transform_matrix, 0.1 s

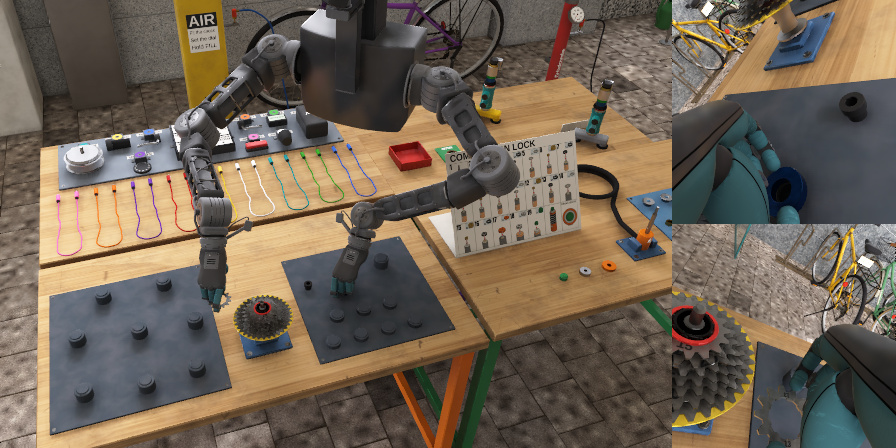R 700 -98 109, 2 0 -100, 94 34 2, 32, tips 15 15 110, 15 79 110, 6 44 67, -10 42 60. L 461 136 6, 1 -1 -100, -100 9 -1, 21, tips 16 -22 106, 17 -71 108, 6 -43 75, -10 -41 66. Base. Camera 1618 552 1303, -71 -27 -65, -37 93 2
right matrix: -0.342 0.940 0.017 0.700 0.940 0.342 0.001 -0.098 -0.005 0.017 -1.000 0.109; gripper: 0.032; thumb: 0.015 0.015 0.110; index: 0.015 0.079 0.110; middle: 0.006 0.044 0.067; ring: -0.010 0.042 0.060
left matrix: -0.089 -0.996 0.010 0.461 -0.996 0.089 -0.006 0.136 0.005 -0.010 -1.000 0.006; gripper: 0.021; thumb: 0.016 -0.022 0.106; index: 0.017 -0.071 0.108; middle: 0.006 -0.043 0.075; ring: -0.010 -0.041 0.066
base: 0.000 0.000 0.000

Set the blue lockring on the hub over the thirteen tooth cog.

right matrix: -0.342 0.940 0.023 0.692 0.940 0.341 0.008 -0.053 0.000 0.024 -1.000 0.137; gripper: 0.017; thumb: 0.015 0.018 0.110; index: 0.015 0.075 0.110; middle: 0.006 0.044 0.068
left matrix: -0.089 -0.996 0.009 0.461 -0.996 0.088 -0.006 0.136 0.005 -0.009 -1.000 0.006; gripper: 0.020; thumb: 0.016 -0.023 0.105; index: 0.017 -0.069 0.107; middle: 0.006 -0.043 0.074; ring: -0.010 -0.041 0.065
